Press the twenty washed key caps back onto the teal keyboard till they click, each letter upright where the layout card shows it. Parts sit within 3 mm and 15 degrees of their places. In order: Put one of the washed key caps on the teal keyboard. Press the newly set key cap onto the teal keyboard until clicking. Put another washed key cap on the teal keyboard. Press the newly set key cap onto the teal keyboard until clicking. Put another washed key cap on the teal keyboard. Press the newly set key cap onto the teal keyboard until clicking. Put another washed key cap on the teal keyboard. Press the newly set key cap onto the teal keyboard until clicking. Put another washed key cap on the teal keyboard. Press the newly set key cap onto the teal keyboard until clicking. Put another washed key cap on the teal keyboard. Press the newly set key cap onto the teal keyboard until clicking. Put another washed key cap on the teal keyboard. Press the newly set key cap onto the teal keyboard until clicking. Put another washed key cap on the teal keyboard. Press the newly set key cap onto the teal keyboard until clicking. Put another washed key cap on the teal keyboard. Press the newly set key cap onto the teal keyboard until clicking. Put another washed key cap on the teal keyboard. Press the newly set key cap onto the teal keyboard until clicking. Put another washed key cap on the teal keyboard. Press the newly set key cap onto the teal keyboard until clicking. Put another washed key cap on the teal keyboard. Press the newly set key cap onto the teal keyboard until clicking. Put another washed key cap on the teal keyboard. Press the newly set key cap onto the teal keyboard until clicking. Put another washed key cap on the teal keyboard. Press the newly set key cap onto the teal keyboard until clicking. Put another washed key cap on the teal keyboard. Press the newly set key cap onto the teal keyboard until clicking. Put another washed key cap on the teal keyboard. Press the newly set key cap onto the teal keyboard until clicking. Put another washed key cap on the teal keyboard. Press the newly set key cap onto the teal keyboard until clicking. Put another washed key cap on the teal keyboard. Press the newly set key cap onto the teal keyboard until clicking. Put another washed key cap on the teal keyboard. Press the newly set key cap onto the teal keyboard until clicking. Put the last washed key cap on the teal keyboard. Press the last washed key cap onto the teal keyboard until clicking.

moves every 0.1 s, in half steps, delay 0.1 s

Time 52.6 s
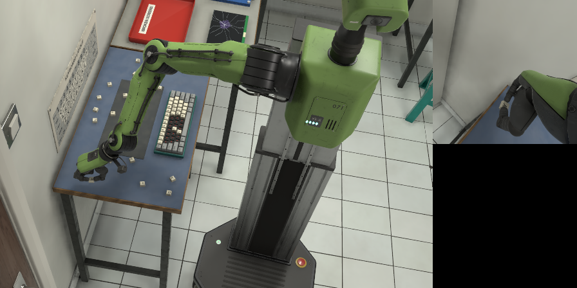C552 R435865485497600502400497493005t518532607i519559608m507545563r490543556e488759522

R534458464497530514500
R537456461497532514500
R537458461496534516500
R535464457495534513500
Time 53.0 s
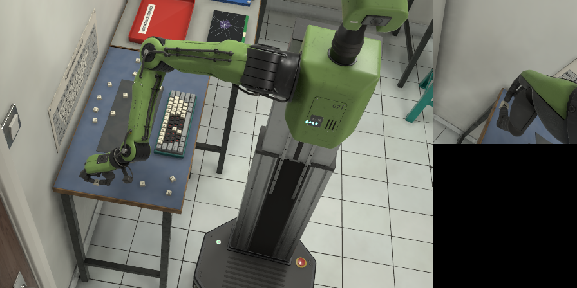C552 R441856478488599502402488515005t518532607i519559608m507545563r490543556e486757521

R529472455493534512500
R522480451493536508500
R518490446494536506500
R516498442493536501500
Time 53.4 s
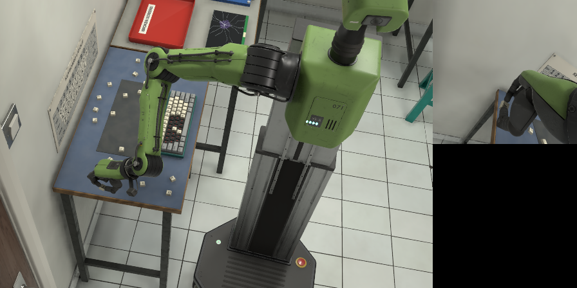C552 R447849468479598502410480540005t518532607i519559608m507545563r490543556e490766518

R513504439492536498500
R511506438493536496500
R510506437493536496500
R509504439493536496500
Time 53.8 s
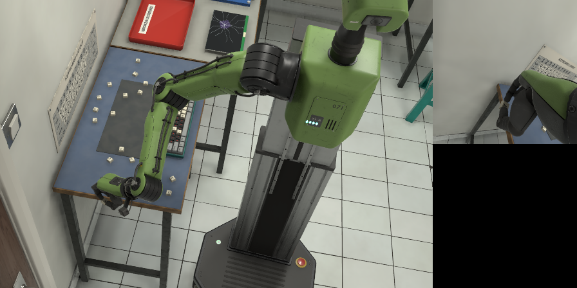C552 R450850456480598502424483563005t518532607i519559608m507545563r490543556e496781506

R509502441494536494500
R509502450496532495500
R507500463496524498500
R504500477498514499500
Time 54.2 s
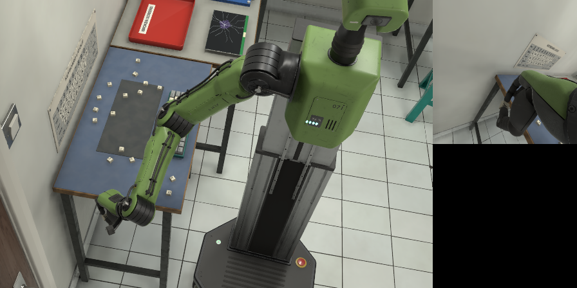C552 R452851443484599502442489581005t518532607i519559608m507545563r490543556e500789489

R502500492498506499500
R501500498
R500500500500500500500
hold
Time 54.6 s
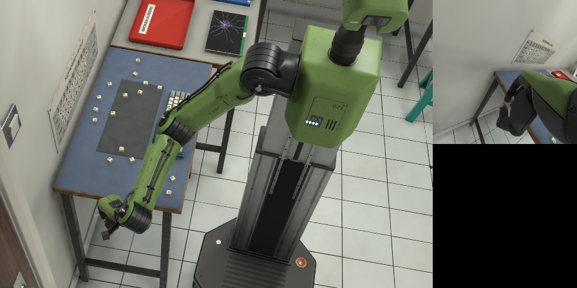C552 R452851441485599502448490585005t518532607i519559608m507545563r490543556e500790485

hold
B498500500
B492500497
B482500493
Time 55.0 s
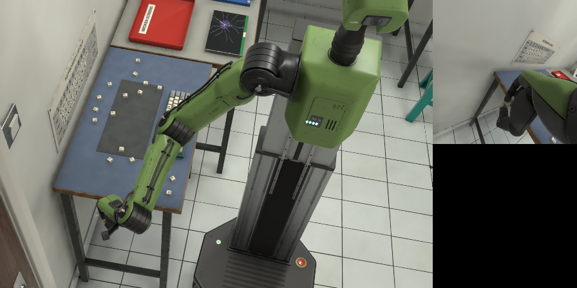C552 R452851440485599502448490585005t518532607i519559608m507545563r490543556e500790485

B472500489
B464500486
B456501482
B448501479
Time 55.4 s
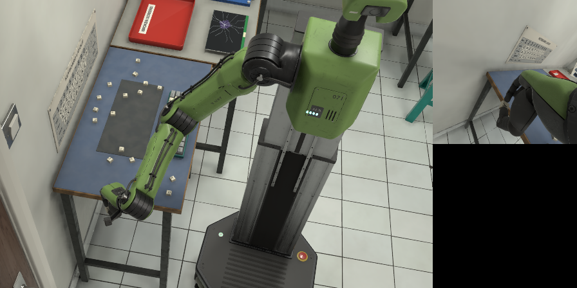C552 R454851458485599503450490586005t518532607i519559608m507545563r490543556e504790504

R501500503 B441501478
B437501477
R503498504t499504497 B432502473
B430502472
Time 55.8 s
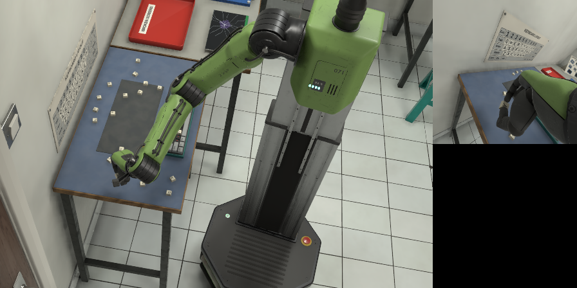C552 R458851487486599504456490589005t518532607i519559608m507545563r490543556e510790527

B428502473
B429502474
B430502474
B432502475
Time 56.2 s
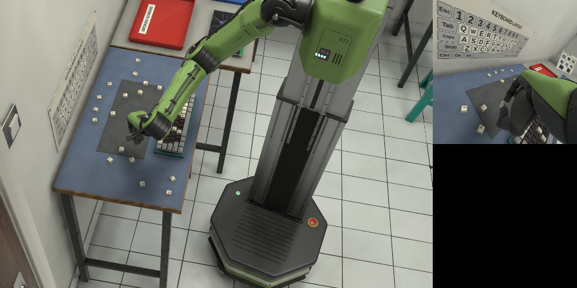C552 R467851527486599505463490592005t518532607i518560608m507545563r490543556e522790562

B435502476
B441501478
B447501481
B454501483
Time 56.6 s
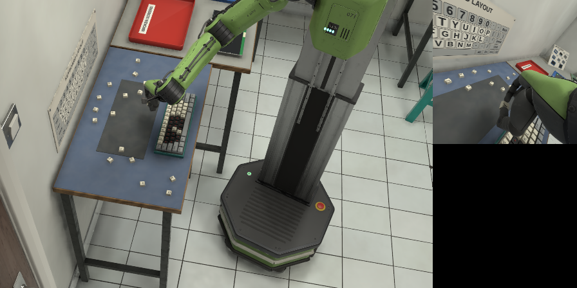C552 R478851563486599506470490595005t518532607i518560608m507545563r490543556e535790594

R498500495 B462501485
B471501490
B481500494
B490500497
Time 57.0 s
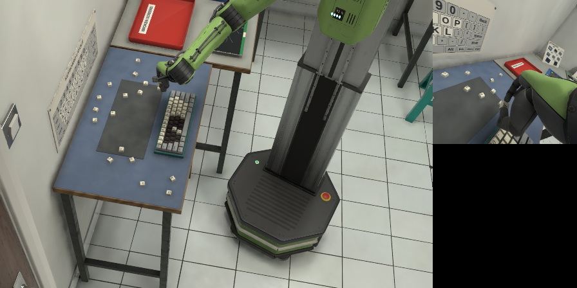C552 R486851586486599506474491596005t518532607i518560608m507545563r490543556e545790614

hold
hold
hold
hold
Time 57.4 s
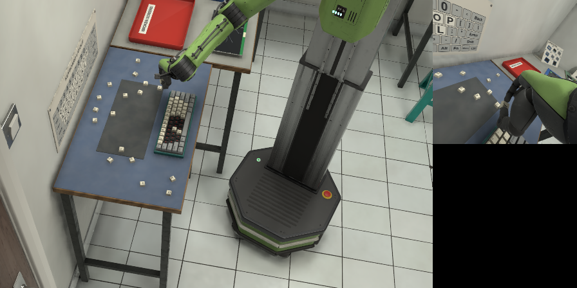C552 R487851586487599506474490596005t518532607i518560608m507545563r490543556e545790615

R503500499 B500500500
R504508489498506499500
R506518472496512495500
R511532456493520492500
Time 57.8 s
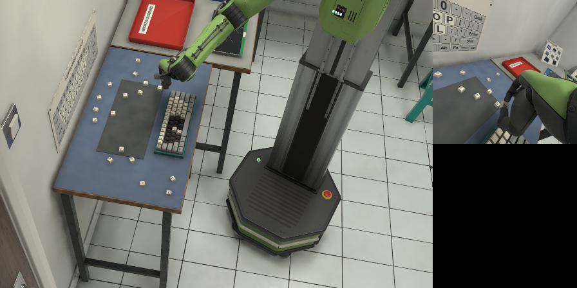C552 R487852585488599506477492597005t518532607i518560608m507545563r490543556e545792611

R518542446493524492500
R522546439491528491500
R523548437493528492500
R525548434494528490500
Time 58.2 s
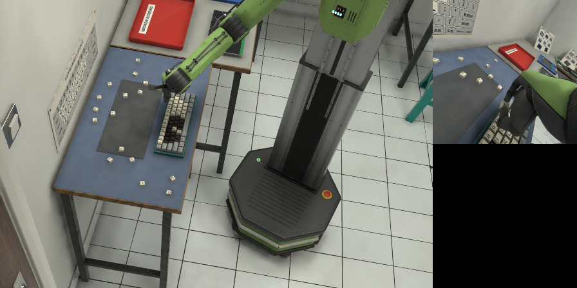C552 R490860575494600502492497600005t518532607i518560608m507545563r490543556e546794599

R527546435496528491500
R523536446496522495500
R516526463497514496500
R510514482
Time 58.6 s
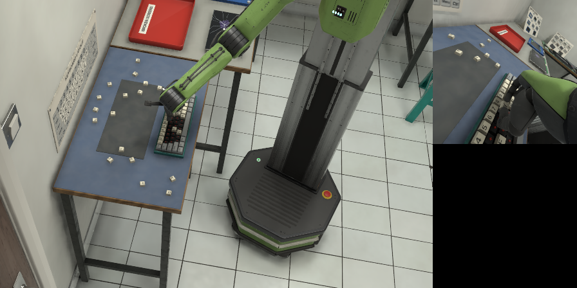C552 R496870561500600499513501599005t518532607i518560608m507545563r490543556e545792578

hold
hold
hold
R498504499500502500500
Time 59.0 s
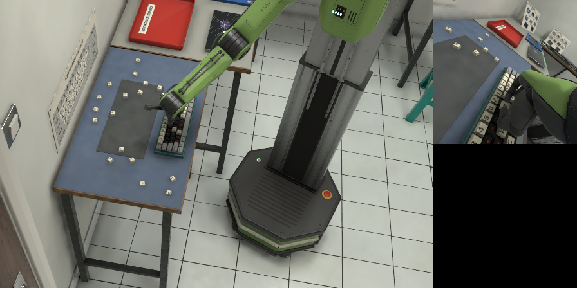C552 R497871560501600498514501599005t518532607i518560608m507545563r490543556e545792577

R496506498501504498500
R499508497501504498500
R498508499501504498500
R500506500
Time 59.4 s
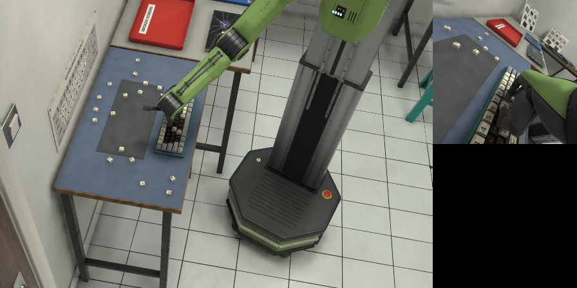C552 R496872560502600499516501599005t518532607i518560608m507545563r490543556e543790575

R500504500500502500500
R502502501500502500500
R500500500
hold
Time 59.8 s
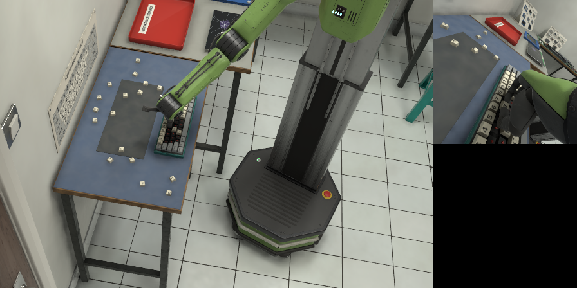C552 R496873560502600499518501598005t518532607i518560608m507545563r490543556e543789573

hold
Rt500502499i501497499
Rt501500500i500499500
Rt500498500i500502500
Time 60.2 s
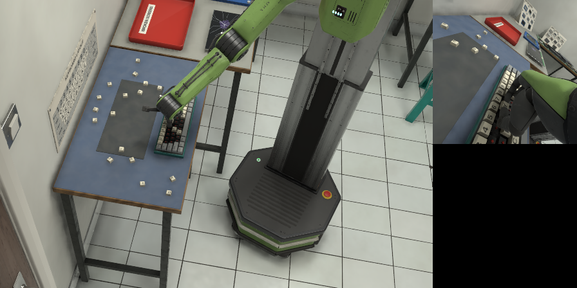C552 R496873560502600499518501598005t518532607i519560609m507545563r490543556e543789573

Rt500497500i499503500
Rt499496500i499504499
Rt500499500i500504500m500499504r500499503
Ri500502500m500499507r500498506
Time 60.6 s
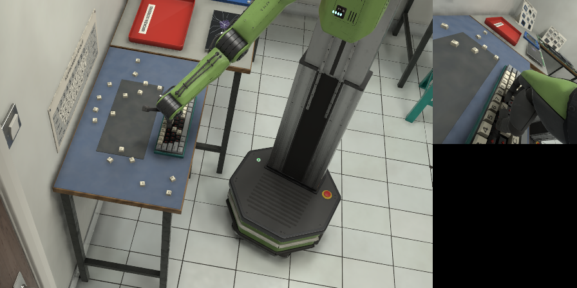C552 R496873560502600499518501598010t518529607i518563608m507545563r490543556e543789573

Ri500501500m500498507r500497507
R500498500m500500506r500498506
R500494500m500500504r500499504
R500492491m500501503r500500503
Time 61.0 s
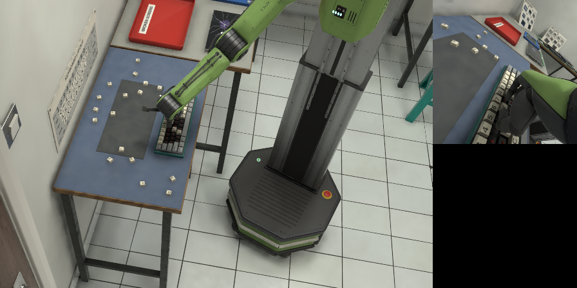C552 R496873560502600499518500598009t518529607i518564608m507543572r490540564e543789573

R501496473496502498500
R499500468496504500500m500500501
R499504481
R500508496498502499500
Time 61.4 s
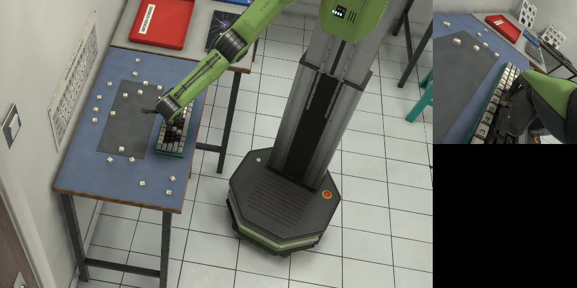C552 R496872555502600497520503598010t518529607i518565608m507543574r490540566e542787569

R502510501
R500508500498500499500
R500512500
R501512498
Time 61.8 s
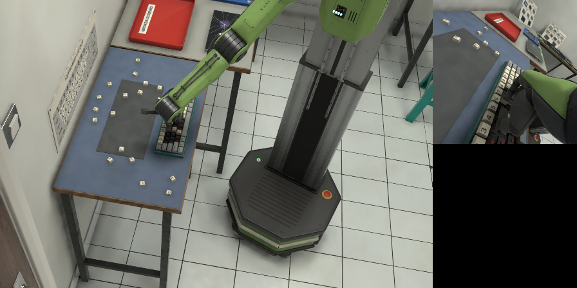C552 R496873555503600496521503598009t518529607i518564607m507543574r490540566e541785567

Ri499501502
R499510497498498499500
hold
Ri499501503
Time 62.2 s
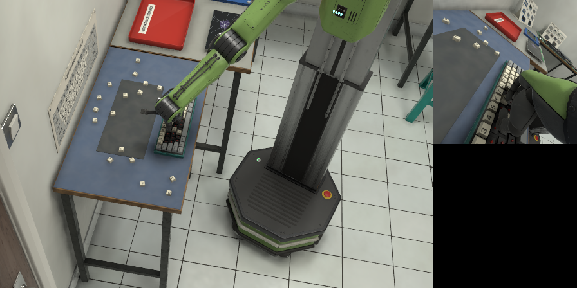C552 R496874555503600496520503598009t518530607i518564606m507543574r490540566e540785567

Ri499502503
R501500498500500500500i499502504
R503482499504498500500
R504476502
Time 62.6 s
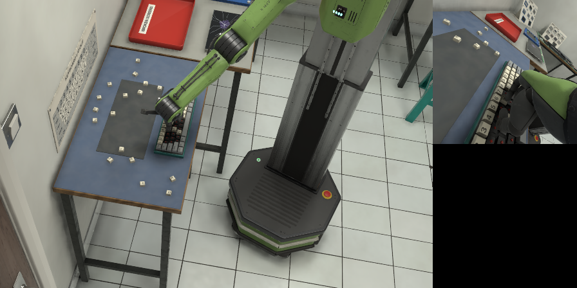C552 R497872555503600497520502598010t518530607i517565610m507543574r490540566e542787569

R502482501i500500499
Ri501499498
R500500500500500500500
Ri500499499
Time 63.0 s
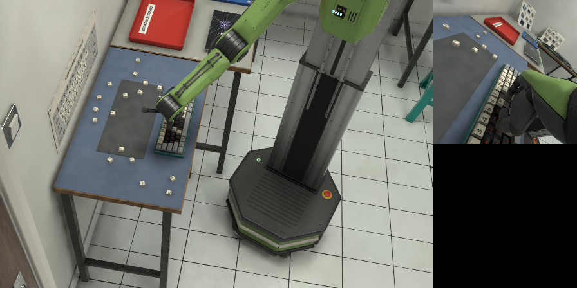C552 R497870555503600498519501598010t518529607i518565608m507543574r490540566e542788570

B502500496
B506500484
B513500467
B520499451
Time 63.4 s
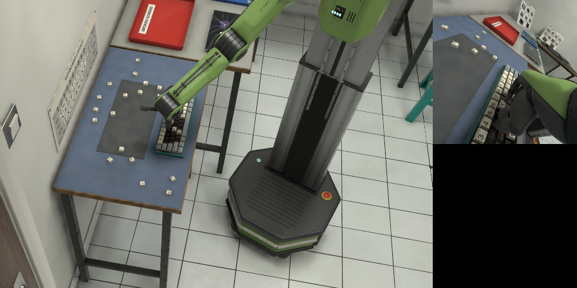C552 R495870558503600498522501598010t518529607i518564608m507543574r490540566e542788571

R497502501 B526499439
B528498432
B529498430
B528498433
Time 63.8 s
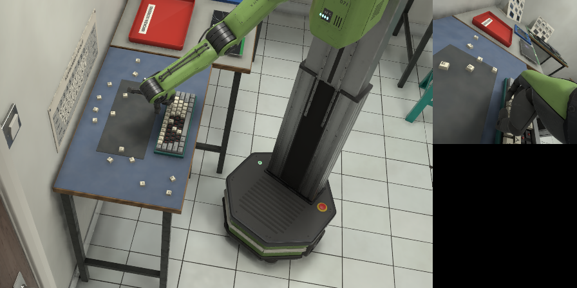C552 R485870578503600498542501591009t518529607i518564608m507543574r490540566e533788582

B525499442
B519499453
B513499468
R503498499 B506500485
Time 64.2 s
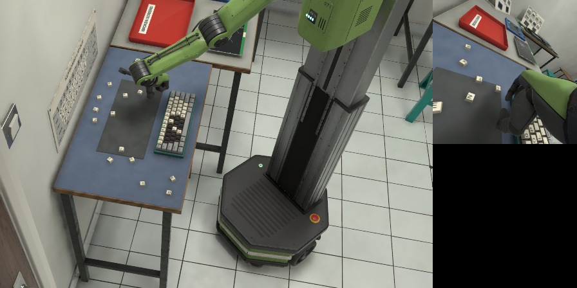C552 R480870592503600497554501584009t518529607i518564608m507543574r490540566e528788589

R504498497
hold
hold
hold
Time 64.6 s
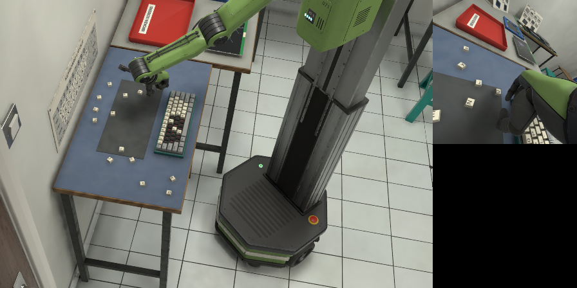C552 R480870592502600497555501584009t518529607i518564608m507543574r490540566e528788589

hold
hold
hold
R488488514t499497500i499503500
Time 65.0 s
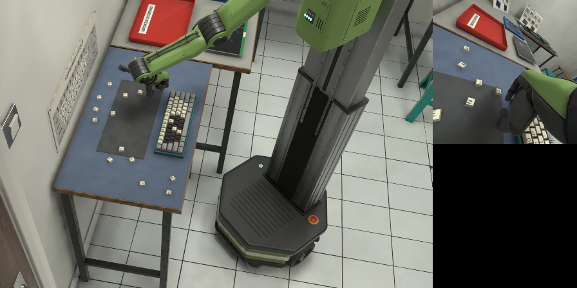C552 R480870592502600497555501584009t518529607i518564608m507543574r490540566e528788589

R472476530502498501500t499493500i499507500
R456460551503498499500
R449452563504498500500
R447446571
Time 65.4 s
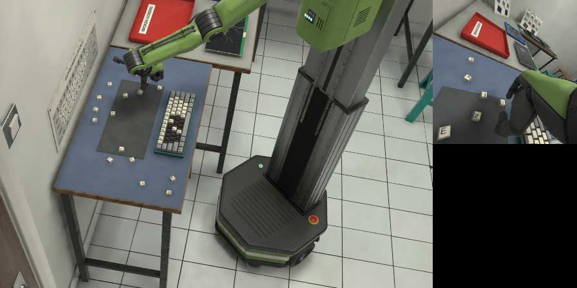C552 R474864600503600499554500584019t517523607i517571608m507543574r490540566e525785592

R451444573504498500500
R452440574
R455442569502498501500
R466454559
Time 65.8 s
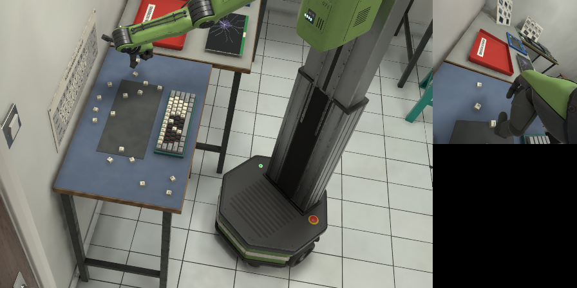C552 R463852616502600501553498585020t517523607i517571608m507543574r490540566e518778599

R478468540
R489482519
R497492505
hold
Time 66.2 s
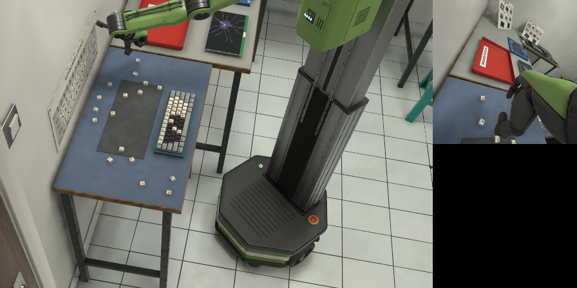C552 R459846623502600501553498585020t517523607i517571608m507543574r490540566e514773602

hold
R500502500
R500508500e504512502
R501520498e504524502
R501534498e504538502
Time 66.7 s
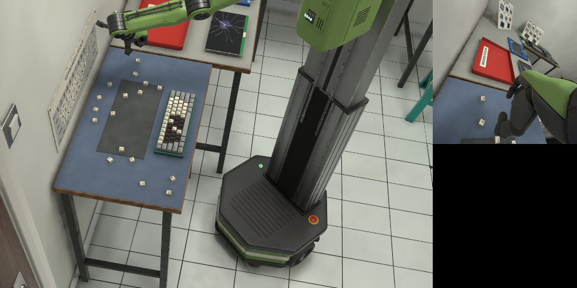C552 R459847623502600501552498585020t517523607i517571608m507543574r490540566e514774603

R500548500e500544500
R500558500e499546497
R498558499e499546497
R498548499502500501500e502548501
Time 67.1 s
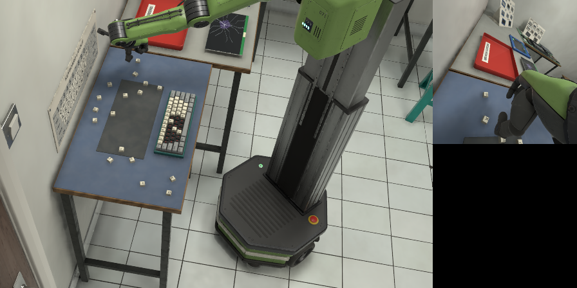C552 R459857623502600501552498585020t517523607i517571608m507543574r490540566e514782602

R498544499e502548501
R500546500e500546500
R500546500e500544500
R498546499e500544500
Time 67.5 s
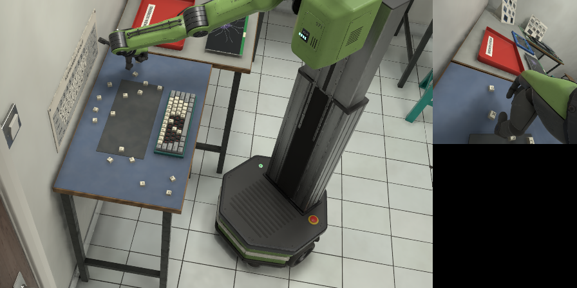C552 R459867623501600501552498585020t517523607i517571608m507543574r490540566e514793602

R498544499e500544500
R500534500e501546503
R500520500e501532503
hold
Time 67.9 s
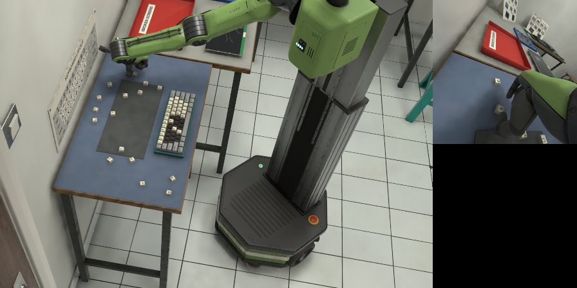C552 R459876623501600502552498585020t517523607i517571608m507543574r490540566e514804603

hold
hold
hold
R500502500
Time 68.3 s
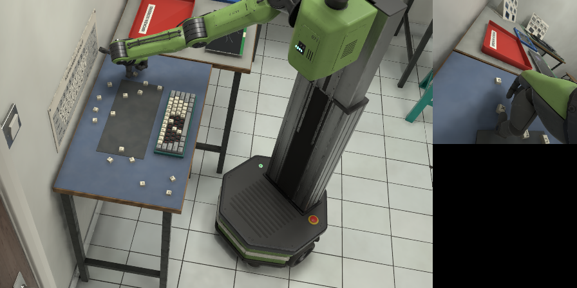C552 R459877623501600502552498585020t517523607i517571608m507543574r490540566e514804603

R500504500t501505500i501495500
R500508500499498502500
R498512499t500505500i500495500
R500516500499498502500i500498500
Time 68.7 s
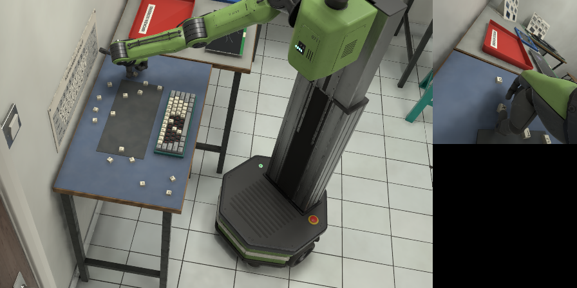C552 R459878623501600501552499586014t518527607i517567608m507543574r490540566e514804603

R500514500499498502500
R500512500t500499499i501497499
R500506500499500502500i500499500
Rt500500499i500498499
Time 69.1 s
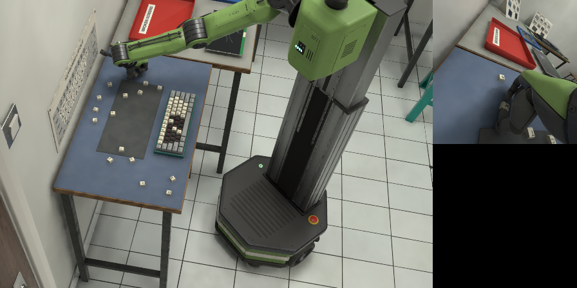C552 R459881623499600500551500586011t517528606i518565608m507543574r490540566e515804602

Rt500501500i500501500
Ri500498500
Rt500504501i500496501
Rt500505500
Ri500495500
Rt500503500i501494500
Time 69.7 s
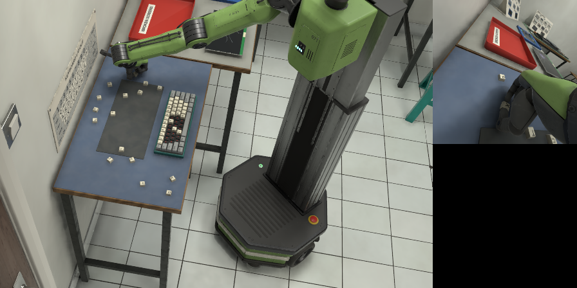C552 R458881623499600500551500586005t517532606i518561608m507543574r490540566e514804602

Rt500499500i500499499
Rt501500499i501497498
R500502500t501503497i501496496m500500497r500500497
Ri501496498
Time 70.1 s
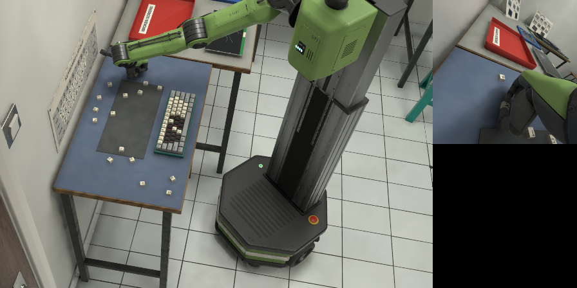C552 R459881623499600500551500586005t517531607i518559608m507543574r490540566e514804602

Rt500505498i501495498m500500497r500500497
Rt500504499i501494498m500500497r500500497
Rm500500497
Rm500500497r500500497
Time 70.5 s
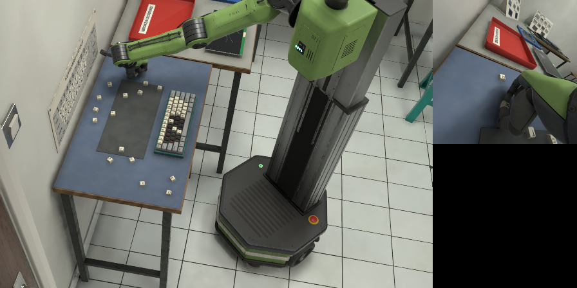C552 R458881623499600500551500586004t518532606i519560608m507543570r490540562e514804602

hold
R500488500501500498500m500500497r500501497
R500472500504500497500
R498470499504490497500
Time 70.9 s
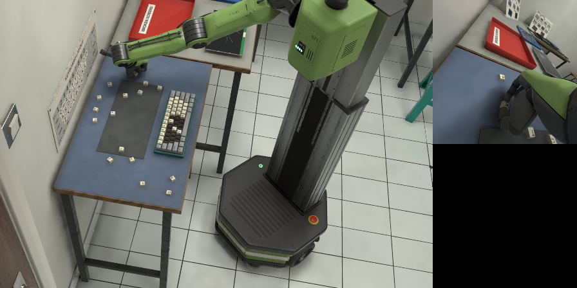C552 R458879623500600501551499586004t518532607i519560609m507543566r490541558e515805603

R501478498503478499500t500504497m500501498r500501498
R504484497503470499500
R507486495501464498500
R510490494501460498500m500501498r500502499
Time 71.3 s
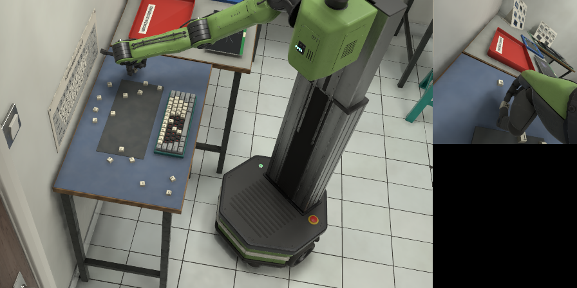C552 R458875623500600503539497592005t518532607i518560609m507544564r490542556e520809608

R513494493501460498500
R515496493503460499500
R517496493502462501500
R518498492502462501500
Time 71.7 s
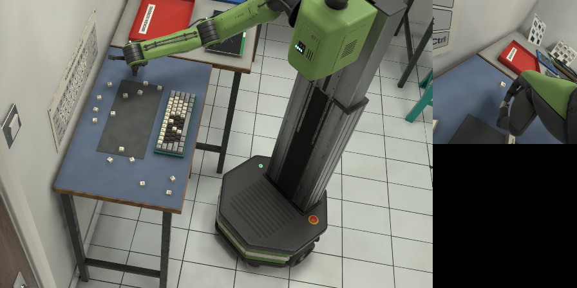C552 R461873621500600504511496599005t518532607i518560609m507545562r490544555e528814616

R518500492500462500500
R521502491501460498500
R521502491503460499500
R523500492502462501500
